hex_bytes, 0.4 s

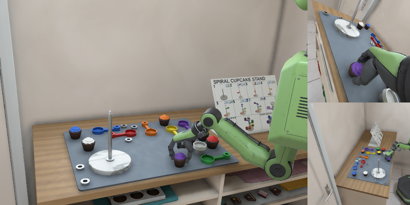R 138 629 1109, 0 100 0, -87 0 49, 44, tips 15 17 124, 23 76 126, 6 75 125, -10 42 59. Base. Camera 671, 2 34 94, 100 -5 0

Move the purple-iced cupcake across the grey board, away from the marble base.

80080080080080080080E7FA79E808805834806801844808800800800800800800
